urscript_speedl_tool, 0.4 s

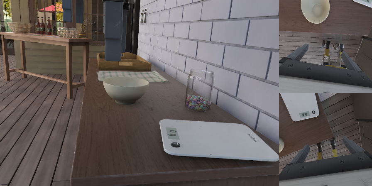R -34 30 370, 0 100 0, 1 0 -100, 110. L -175 -20 651, 0 100 0, 1 0 -100, 110. Camera 232, 2 26 96, 100 -6 0

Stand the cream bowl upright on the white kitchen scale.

speedl(in_tool([-0.008, -0.039, 0.010, 0.05, -0.01, 0.09]), a=5) # right
rq_move(119) # right
speedl(in_tool([0.000, 0.000, 0.000, 0.00, 0.00, 0.00]), a=5) # left
rq_move(0) # left
